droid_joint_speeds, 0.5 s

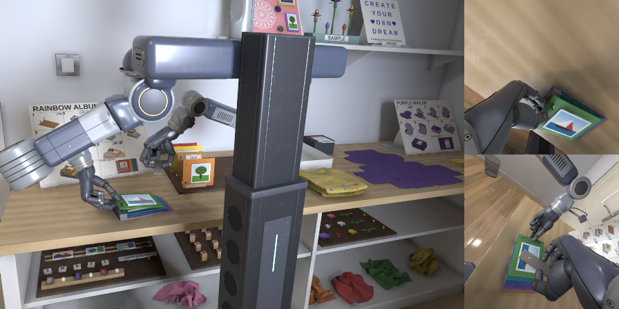R joints 14 55 -82 116 47 -76 24, 298 101 136, -2 1 -100, 34 94 0, 9, tips 19 29 107, 18 62 108, 6 45 65, -10 42 58, -22 41 52. L joints 80 62 -102 100 84 -90 94, 324 226 44, -35 -80 -49, -7 -50 87, 0, tips 14 -41 124, 24 -55 126, 7 -57 126, -10 -43 55, -22 -42 51. Torso joints 582. Base. Camera -763 532 556, 79 -53 -30, -54 -84 6

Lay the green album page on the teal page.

[-0.65, 0.14, 0.15, -0.89, 0.44, 0.45, -0.70, 1.00, 0.000, 0.000, 0.000, 0.000, 0.000, 0.000, 0.000, 0.000, 0.000, 0.000, 0.000, 0.000, 0.000, 0.000, 0.000, 0.06, 0.08, 0.07, -0.14, 0.08, -0.07, -0.21, 0.88, 0.002, 0.014, 0.000, 0.000, -0.009, 0.000, 0.000, -0.009, -0.001, 0.000, 0.001, 0.010, -0.001, 0.002, 0.008, 0.001, 0.000, 0.000, 0.000]
